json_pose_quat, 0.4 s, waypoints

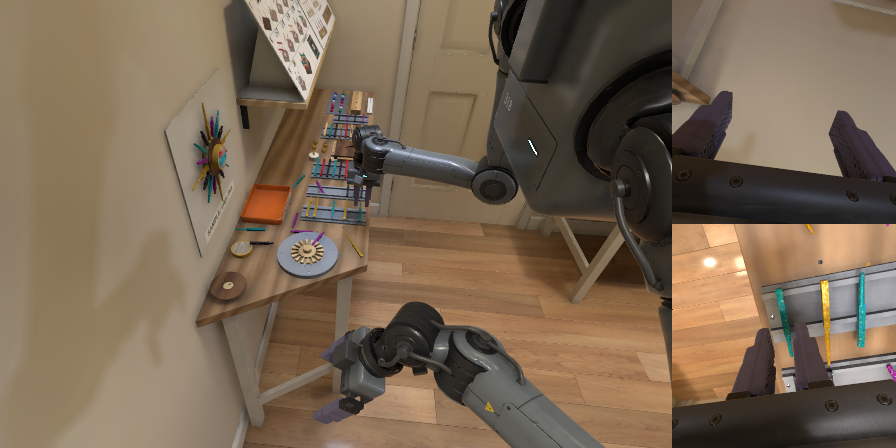R 295 -410 65, 0 0 -100, 100 1 0, 22. L 330 210 156, 56 0 -83, 0 100 0, 94. Base. Camera 305 520 794, 5 -74 -67, -100 -9 3
{"right": {"position": [0.295, -0.410, 0.065], "rotation": [0.000, -0.705, -0.709, -0.003], "gripper": 0.022}, "left": {"position": [0.330, 0.210, 0.156], "rotation": [0.294, 0.000, 0.956, 0.002], "gripper": 0.094}, "base": [0.000, 0.000, 0.000]}

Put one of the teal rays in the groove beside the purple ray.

{"right": {"position": [0.296, -0.418, 0.039], "rotation": [0.000, -0.706, -0.708, -0.002]}}
